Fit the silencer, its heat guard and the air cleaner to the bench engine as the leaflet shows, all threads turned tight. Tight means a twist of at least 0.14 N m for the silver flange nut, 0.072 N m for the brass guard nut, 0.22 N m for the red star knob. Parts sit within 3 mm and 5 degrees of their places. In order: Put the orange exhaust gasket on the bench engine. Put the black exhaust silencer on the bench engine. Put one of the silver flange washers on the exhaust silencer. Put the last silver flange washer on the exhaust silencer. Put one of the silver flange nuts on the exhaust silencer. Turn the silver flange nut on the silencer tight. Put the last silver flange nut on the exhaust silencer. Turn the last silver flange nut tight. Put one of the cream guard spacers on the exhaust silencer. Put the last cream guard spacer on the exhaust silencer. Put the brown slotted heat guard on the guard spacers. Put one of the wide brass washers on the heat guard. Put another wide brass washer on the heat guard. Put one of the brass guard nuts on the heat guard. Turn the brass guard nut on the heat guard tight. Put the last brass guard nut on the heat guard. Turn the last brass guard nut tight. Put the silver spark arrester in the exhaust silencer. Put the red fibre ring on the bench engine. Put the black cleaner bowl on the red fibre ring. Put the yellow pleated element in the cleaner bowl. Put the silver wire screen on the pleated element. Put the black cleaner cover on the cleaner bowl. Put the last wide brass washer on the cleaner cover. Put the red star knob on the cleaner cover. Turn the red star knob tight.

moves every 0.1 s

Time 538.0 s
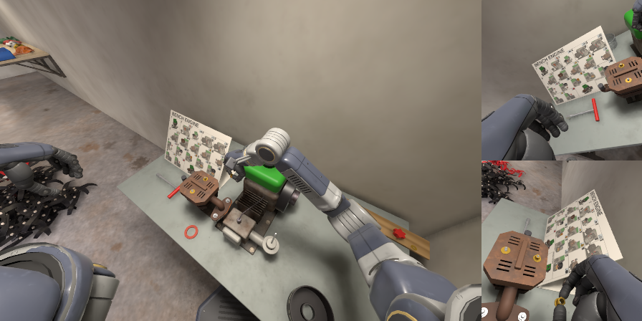C547 R492618336486598489438501579002t518534607i519557609m507544567r490541560l479540554e578609291 L400580303501600500475500403035t515478624i521428626m504428625r487427621l472426610e383593239 E505547

R448502494501488500500t500503498i501495497e471487519
R448504494501489500500l500500499e469487517
R449506494500490501500t500504498m500500499r500501499e467489513
R452510494500490501500m500500498r500501498l500501498
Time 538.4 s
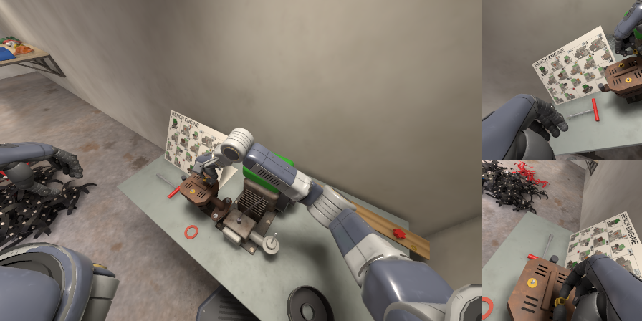C547 R469621334489598486426501567002t518534607i519557609m507544567r490542559l478540554e563604299 L400580303501600500475500403035t515478624i521428626m504428625r487427621l472426610e383593239 E505547

R456513495501491501500
R468517496501494501500
R481518497500496501500
R493512498
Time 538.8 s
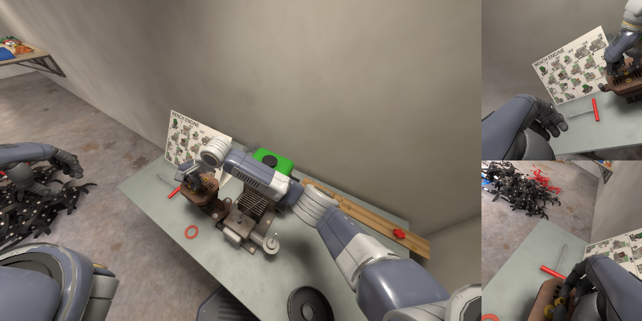C547 R456628332490598485420501560002t518534607i519557609m507544565r490542558l478541552e553603300 L400580303501600500475500403035t515478624i521428626m504428625r487427621l472426610e384593239 E505547

R500504499t500503499
R502500499501500500500t499502499i500496498m500500501r500500501l500499501
Rm500500502
R501500499t500502499r500499502l501499502
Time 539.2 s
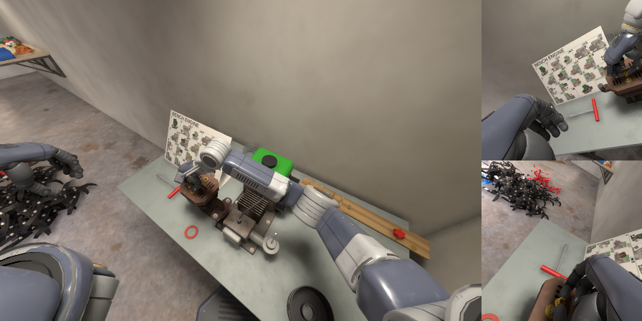C547 R456629332490598486420500560002t517534607i518557609m507544566r490542559l478540553e553603299 L400580303501600500475500403035t515478624i521428626m504428625r487427621l472426610e383593239 E505547

R501504500
R502508501
R503510501
R502509500
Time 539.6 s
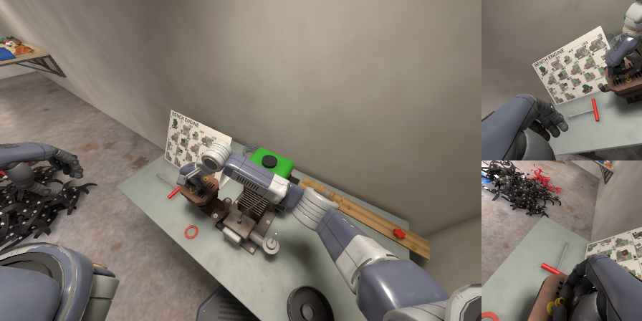C547 R456632333490598486420500560002t517533607i518557609m507544567r490541560l479540554e553605299 L400580303501600500475500403035t515478624i521428626m504428625r487427621l472426610e383593239 E505547

R501507500
R501506499
hold
R501500499
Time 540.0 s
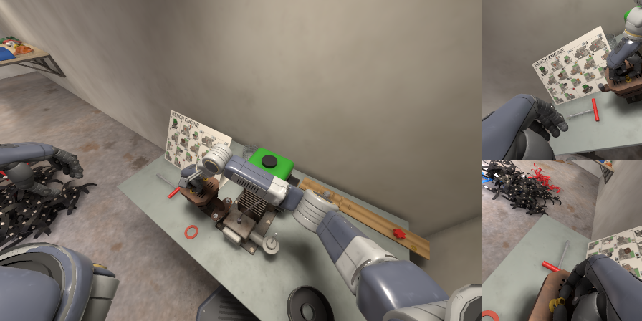C547 R456635333490598486420500560002t517533607i518557609m507544567r490541560l479540554e553606298 L400580303501600500475500403035t515478624i521428626m504428625r487427621l472426610e383593239 E505547

R501499499
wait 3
R501500499
R501501499
R501502499
R501503499
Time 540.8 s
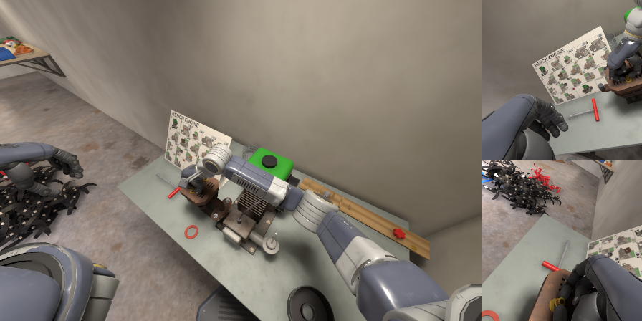C547 R456636333490598486420500560002t517533607i518557609m507544567r490541560l479540554e553606297 L400580303501600500475500403035t515478624i521428626m504428625r487427621l472426610e383593239 E505547

R501504499
R501504499
R501503499
hold
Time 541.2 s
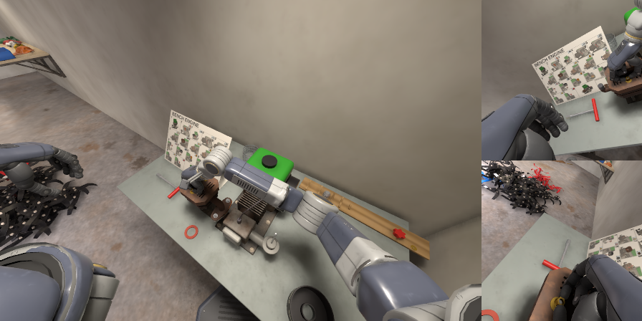C547 R456637333489598486420500560002t517533607i518557608m507544567r490541560l479540554e553607297 L400580303501600500475500403035t515478624i521428626m504428625r487427621l472426610e383593239 E505547

hold
R501501498500509500500t500504498i501495498
R502501498500519500500e500503498
R502500498500522500500i501495497m500500499r500501499l500501499
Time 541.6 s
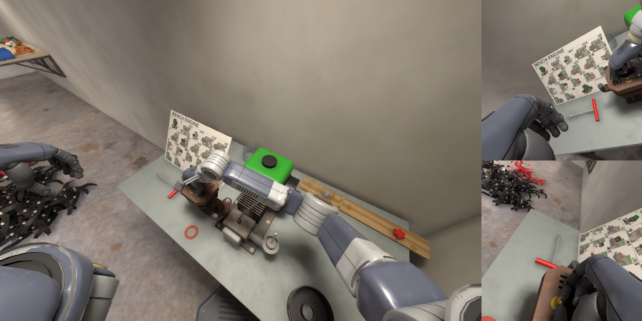C547 R456637333488598488429500570002t517533607i519556608m507544567r490541560l479540554e554608296 L400580303501600500475500403035t515478624i521428626m504428625r487427621l472426610e383593239 E505547

R502500498500522500500t501505498r500501498
R502500498500522500500m500501498l500501498
R501500498500522499500t501504498
R501500498500522499500
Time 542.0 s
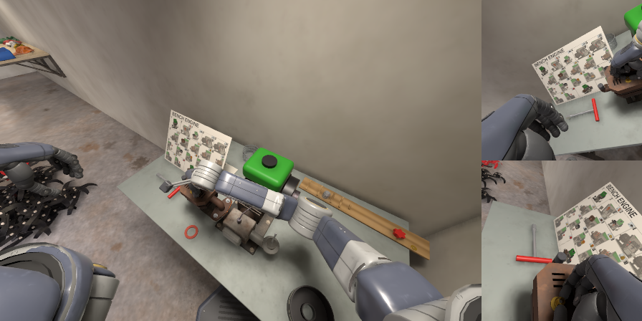C547 R457637333485599492456500590002t517534607i518556608m507545565r490542558l478541553e550610295 L400580303501600500475500403035t515478624i521428626m504428625r487427621l472426610e383593239 E505547

R501500498500521500500i501496498
R501500498500513500500t500501500i500499500
Rt500499500i500501500
Rt500497500i499502500
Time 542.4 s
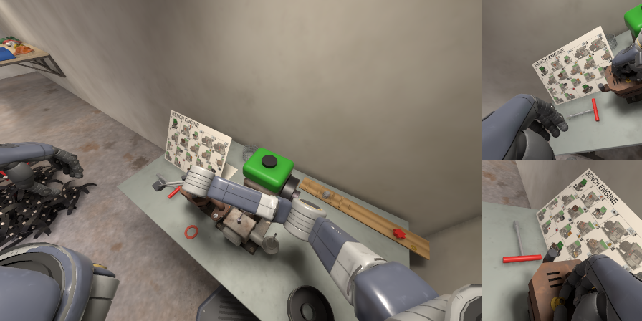C547 R457637333484599496476500597003t516533607i519557608m507545565r490542558l478541552e546610294 L400580303501600500475500403035t515478624i521428626m504428625r487427621l472426610e383593239 E505547

Rt500496500i499504500
hold
Rt501500500
Rt500501500i499503500
hold
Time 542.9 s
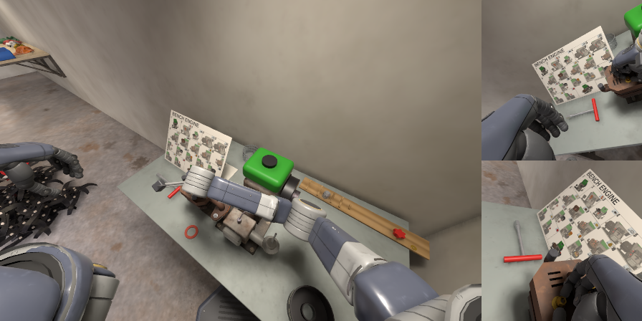C547 R457637333484599496475500597007t517530607i518559608m507545565r490542558l478541552e546610294 L400580303501600500475500403035t515478624i521428626m504428625r487427621l472426610e383593239 E505547

Ri500503501
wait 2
R500497499502500491500i499502501
R498495499505496483500
R498495499505477488500i499502501e500485511
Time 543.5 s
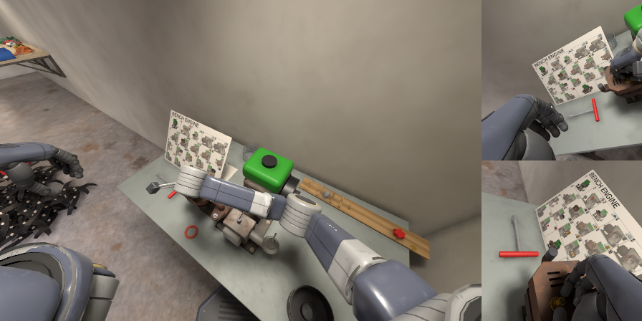C547 R457636333497600499473500596008t517531607i518562608m507545565r490542558l478541552e542606296 L400580303501600500475500403035t515478624i521428626m504428625r487427621l472426610e383593239 E505547

R499498498502457496500i500501500m500499504r500498503l500500502e525495509
R502499499500450500500t501501500i500500499m500500506r500499505l500499503
R501499499500451501500i500498499m500499509r500498506l501498507
R500498499500452501500t501505500i501494500r500500505
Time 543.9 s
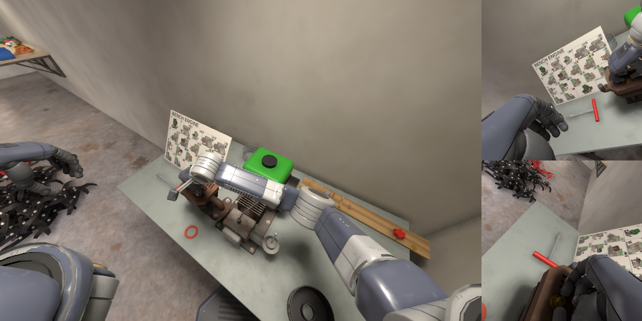C547 R456636333502600500418501557007t517531607i518562608m507544571r490541563l478540556e551604299 L400579303500600500475500403035t515478624i521428626m504428625r487427621l472426610e383593239 E505547

R499498499499453501500i501495500
R498498499499459501500i500496500r500500502l500500501e495484508
R499498499500470502500t500502500i500500499
Rt500499499i500498499m500500499
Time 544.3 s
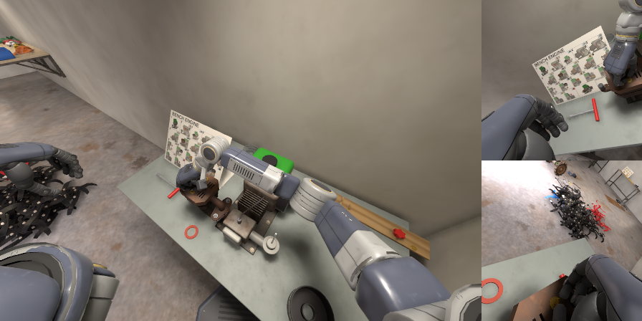C547 R456636333501600500400501500001t518535607i518558608m507544575r490540566l479539560e550598302 L400580303501600500475500403035t515478624i521428626m504428625r487427621l472426610e384593239 E505547

R501500499500511501500t500502497i501495497m500500497r500500498l500500498
R502500498500531500500t500505496i501492496r500500497l501500497
R503500498500541500500m500500497
R502499498500545500500t501506498i502492497m500500497r500500497l501501497
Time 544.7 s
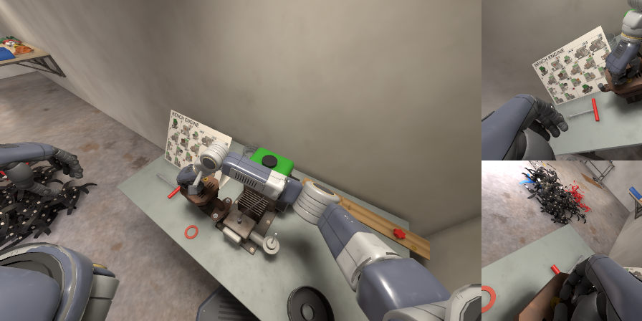C547 R456636333500600500407500536000t517535605i519556607m507544572r490540564l479539557e553601301 L400580303501600500475500403035t515478624i521428626m504428625r487427621l472426610e383593239 E505547

R502499498500547500500m500500497r500500497
R502500498500549500500m500500497l500500498
R502500497500546500500t500503499i500496498m500500499r500500499
R501500497500539500500t500500499i499500499m500500502r500500502l500499501
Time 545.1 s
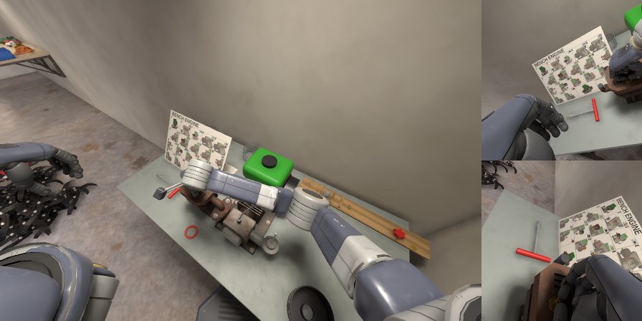C547 R457636333500600500453500588000t518535606i520556608m507544568r490540561l479539555e546604298 L400580303501600500475500403035t515478624i521428626m504428625r487427621l472426610e383593239 E505547

R500500498500514499500t500498499i499502499r500500502l500500502
R500500499501477499500t500497501i499503500e515498504
R501500500501455500500t500496501i499503500
R502499500500451500500t500497500
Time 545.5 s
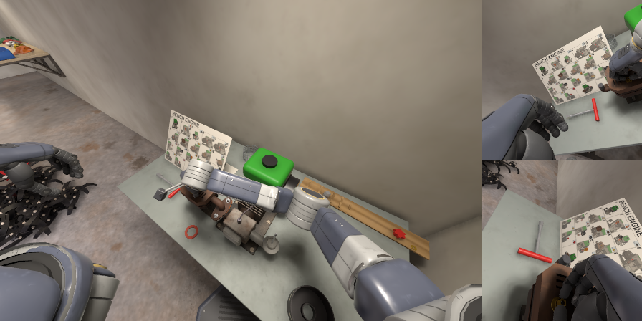C547 R457636333501600500437500577004t517532606i519559608m507544571r490540563l479539557e549604299 L400580303501600500475500403035t515478624i521428626m504428625r487427621l472426610e384593239 E505547

R501499499500451500500t500505500i500498500m499500504r500500503l500500503
R499499499500453501500t500505500i500497500
R499499499500454501500t500504501i500499500e498484509
R499498499500463501500t500498500i500499499m500500501
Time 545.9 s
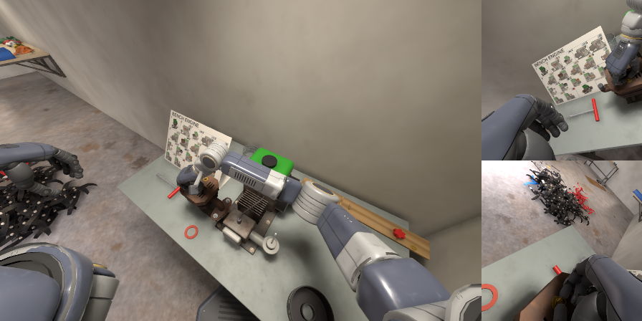C547 R456636333501600500401501516001t517535607i518558608m506543574r490540566l479539559e552599302 L400580303501600500475500403035t515478624i521428626m504428625r487427621l472426610e383593239 E505547

R500498500500476501500t501501498i501497498m500500499r500500499l500500499
R501499499500499500500t501504497i501494497m500500497r500500497l500500497
R502499499500523500500t501507496i501493496l501500497
R502500498500538500500i501494497m500500497r500500497e507518491
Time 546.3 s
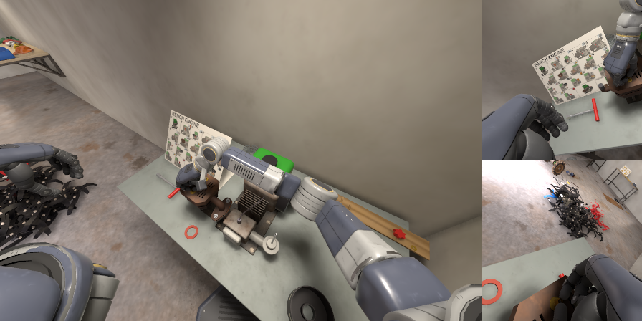C547 R456636333501600500400501506000t518535605i519556607m506543572r490540564l478539558e552599302 L400580303501600500475500403035t515478624i521428626m504428625r487427621l472426610e384593239 E505547

R502500498500545500500t501506498i502493497m500500497r500500497l501501498e499521488
R502500498500548500500i501493497m500500497l500500498
R502500498500550500500m500500497r500500497l500500498
R501500497501549500500t500504498i500495497m500500499r500500499l500500499
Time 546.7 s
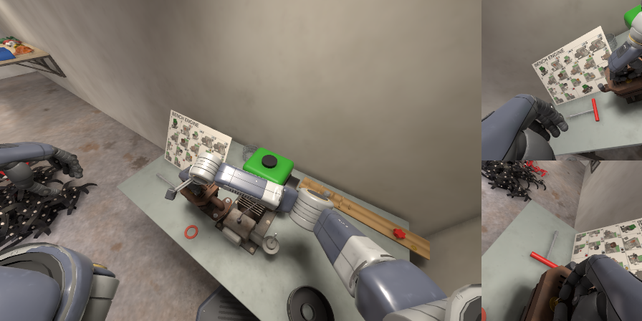C547 R457636333500600499427501568000t518536605i519556608m506543569r491540561l479540555e549605298 L400580303501600500475500403035t515478624i521428626m504428625r487427621l472426610e383593239 E505547

R501500498501542500500t500501499i501499499m500500501r500500501l500500501
R501500498500524500500t500499500i500501500m500500502
R500500499500489499500t501497500i501503500
R500501500500460499500i500503500e525498506
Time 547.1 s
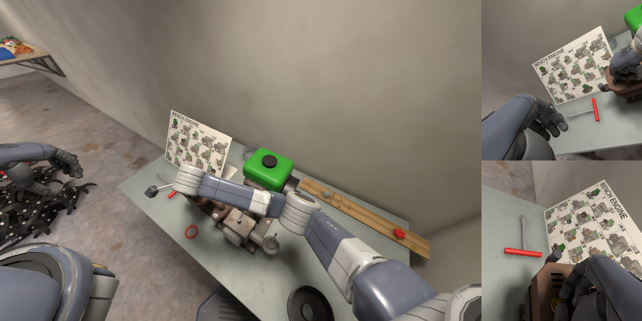C547 R457636333500600500457500590001t517535605i519558608m506543569r491540561l479540556e544606297 L400580303501600500475500403035t515478624i521428626m504428625r487427621l472426610e384593240 E505547

R502500500500450499500t500497501i500503500
R501499500500451500500t500501501i499498500m500500505r499500505l500499504
R500499499500452501500t500504501
R499499499500453501500
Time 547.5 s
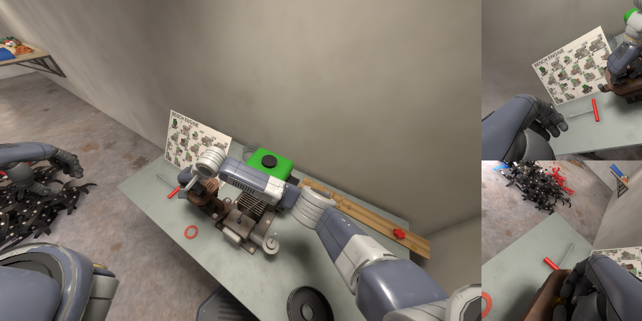C547 R456636333501600500408501538002t518534606i518559608m506543573r490540565l479539559e552603299 L400580303501600500475500403035t515478624i521428626m504428625r487427621l472426610e383593239 E505547

R499498499500460501500i500499500r500501501e494482510
R500498499500471501500t500501499i500497499m500500499r500501499
R501499500500492501500t501505497i501495497m500500497r500500497l501501498
R501499499500517500500t501506496i502493496r500500497
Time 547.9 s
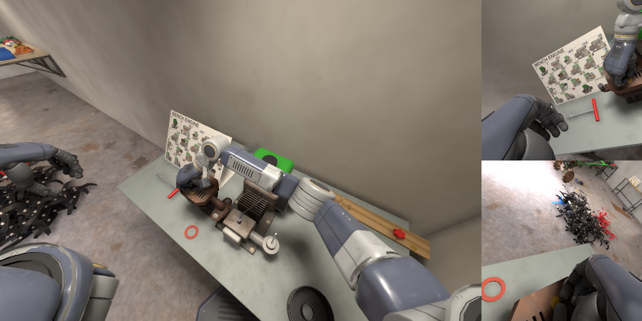C547 R456636333500600500400500499000t518535606i519557607m506543573r490540565l479539559e550598302 L400580303501600500475500403035t515478624i521428626m504428625r487427621l472426610e383593239 E505547

R502499498500534500500t500504498i501497498m500500497r500500497l501501497
R502500498500542500500i500496498m500500497r500500497e505513492
R502500498500545500500i500495498m500500497r500500497l501500498
R502500498501547500500t501505498i501494497m500500497r500500497l500500498
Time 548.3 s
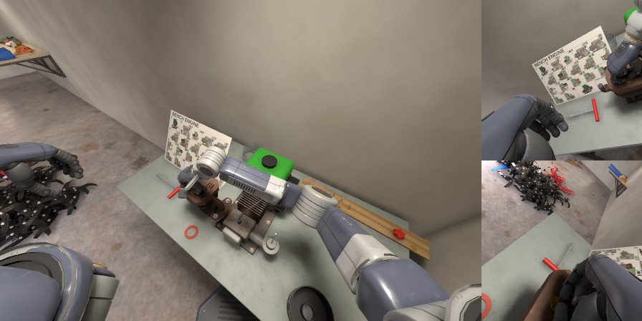C547 R456636333500600499416501555000t517536606i518557608m506543569r490540561l479540556e552604299 L400580303501600500475500403035t515478624i521428626m504428625r487427621l472426610e383593239 E505547

R502500498501549500500
R501500498500545500500t500502499i500497499m500500499r500500499
R501500498500537500500t500499500i500501500m500500502r500500502l500500501e472496498
R501499499500523499500t500498500i499502500m500500502r500500502
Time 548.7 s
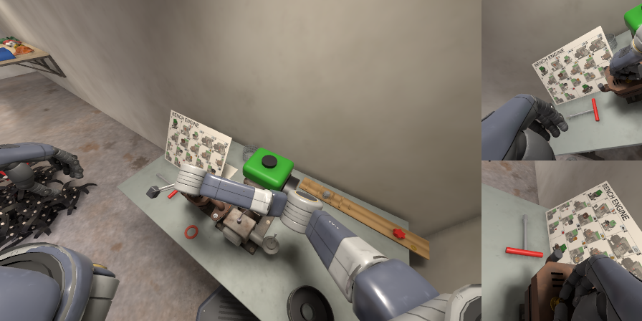C547 R457636333499600500467500594000t517536606i518557608m506543567r490540560l479540555e542604297 L400580303501600500475500403035t515478624i521428626m504428625r487427621l472426610e383593239 E505547

R501499499500510499500t500497500i499504500
R501499499
Ri500502500
Ri500502500m500500502r500500502l500500502
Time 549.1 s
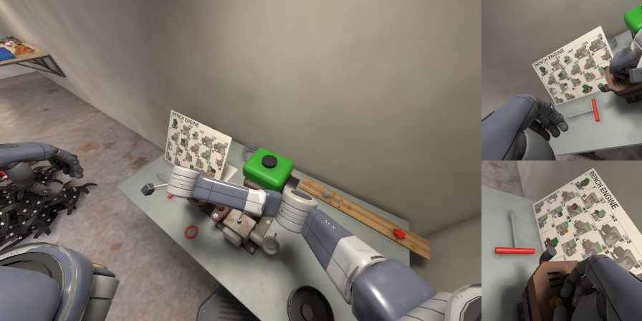C547 R457636333500600500476500597005t517533606i518561608m506543569r490540562l478540556e540604297 L400580303501600500475500403035t515478624i521428626m504428625r487427621l472426610e383593239 E505547

Rl501499502
R501500499501493500500m500500502r500500502l501499503
R500500499500472500500m500500503r500500502l500500502
R500500499500454500500m500500503r500500502l500500502
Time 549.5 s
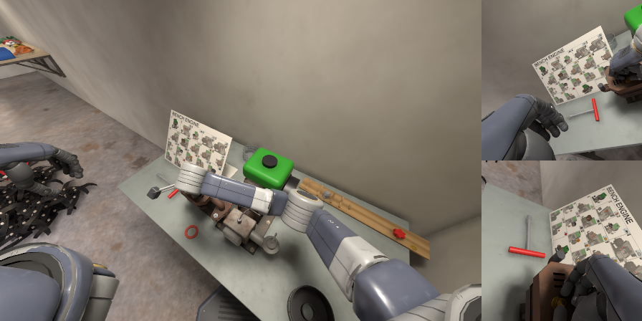C547 R457636333501600500458501591005t517533606i518562608m506543572r490540564l479539559e544604298 L400580303501600500475500403035t515478624i521428626m504428625r487427621l472426610e384593239 E505547

R501499500500450500500t501499501r500500502e529497506
R501499499500451501500t500502501i500497500
R500498499500452501500t500505501i500495500
R499498500500453501500t500505500
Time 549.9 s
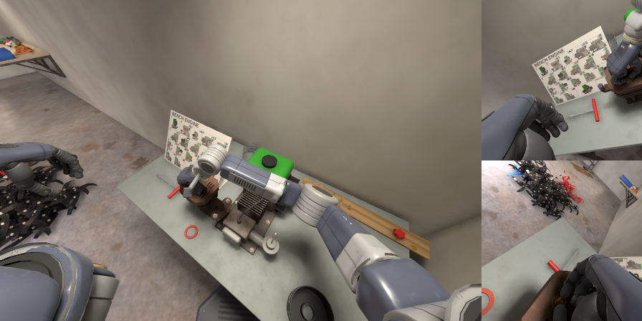C547 R456636333501600500404501529001t517535607i518559608m506543574r490540566l479539560e552602300 L400580303501600500475500403035t515478624i521428626m504428625r487427621l472426610e383593239 E505547

R499499499500461501500i500496500e493484509
R499499499500472501500t500499499i500499499
R500499499500492501500t501502497i501496497m500500498r500501498l500500498
R501499499500516500500t500506496i501494496m500500497r500500497l501500497
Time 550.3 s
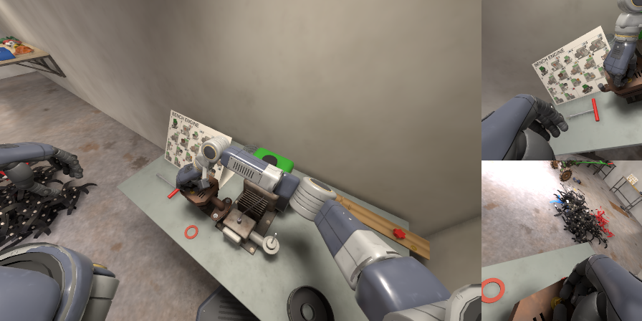C547 R456636333500600500400500499001t518534606i519557607m506543573r490540566l479539559e550598302 L400580303501600500475500403035t515478624i521428626m504428625r487427621l472426610e383593239 E505547

R502499499500533500500t501504497i501496498m500500497
R502499499500542500500t500502499i500498499m500500497r500500497l501501497
R502499498500545500500t501503499i501497499m500500497r500500497
R502500498500547500500i501496498m500500497l501500498
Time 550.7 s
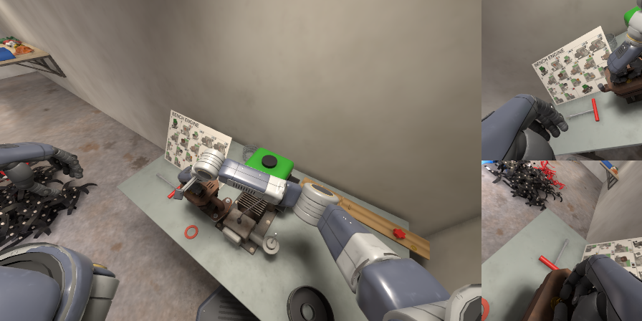C547 R456636333500600500421500562000t518536605i519557607m507543569r490540561l479540555e553602300 L400580303501600500475500403035t515478624i521428626m504428625r487427621l472426610e383593239 E505547

R502500498500549500500t501504498r500500498l500500498
R501500498501545500500t500502499i500498499m500500499r500500499l500500499
R501500498501537499500t500499500i499500500m500500502r500500501l500500501
R501500499500507499500t500498500i499502500m500500502
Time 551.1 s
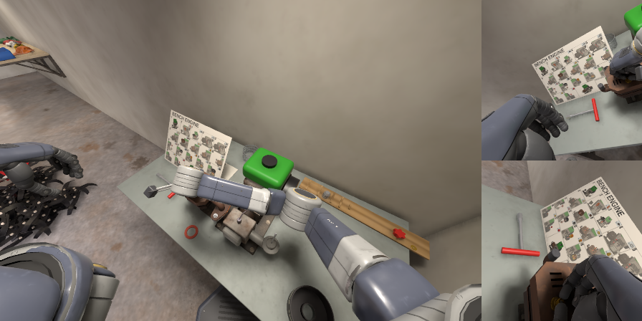C547 R457636333500600500467500594000t517535605i519557607m507543568r490540560l479540554e542603298 L400580303501600500475500403035t515478624i521428626m504428625r487427621l472426610e383593239 E505547

R500500499500470499500t500496501i499503500
R501500500500453500500i500503500e530498506
R502499500500451500500t500498500i500503500
R501499500500452500500t500505500i500497500m500500505r500500505l500500504
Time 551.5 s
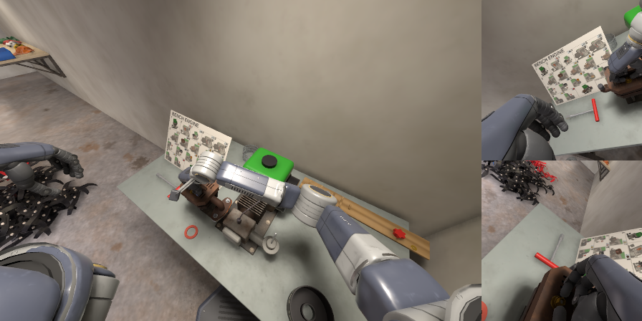C547 R456636333501600500421501561005t518532606i518560607m507543569r490540562l479539556e552602300 L400580303501600500475500403035t515478624i521428626m504428625r487427621l472426610e383593239 E505547

R499499499500453500500t500505500
R498498499500455501500e496485508
R499498499500465501500t500498500i500499500
R501499499500480501500t500501498i500498498m500501499r500500499l500500499
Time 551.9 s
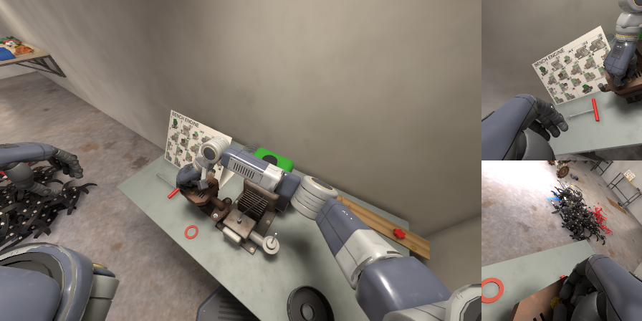C547 R456636333500600501400500499001t518534606i518557608m507543574r490540566l479539559e551597303 L400580303501600500475500403035t515478624i521428626m504428625r487427621l472426610e383593239 E505547

R501500499500504501500t501505497i501495497m500500497r500500497l500500497
R502500499500527500500t501507497i501494497
R502499498500539500500m500500497r500500497l501500497e505518490
R502499498500544500500t500507497i501493497m500500497r500500497l501501498
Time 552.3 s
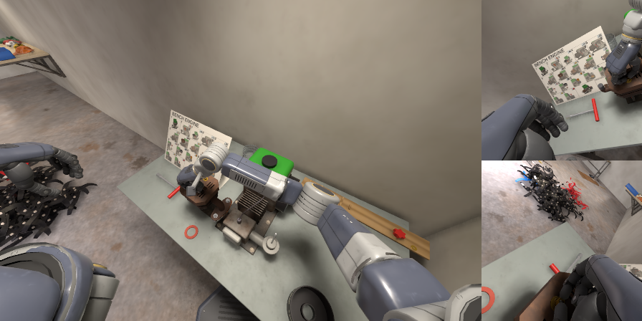C547 R456636333500600500408500539000t518536605i519557607m507543571r491540563l479540556e553601301 L400580303501600500475500403035t515478624i521428626m504428625r487427621l472426610e383593239 E505547

R502500498500547500500m500500497l501501498
R501500498500550500500t501506497m500500497r500500497l500500498
R501500498500548500500t501504499i501495498m500500499r500500499l500500499
R501500498500541500500t500501500i500499500m500500501r500500501l500500501
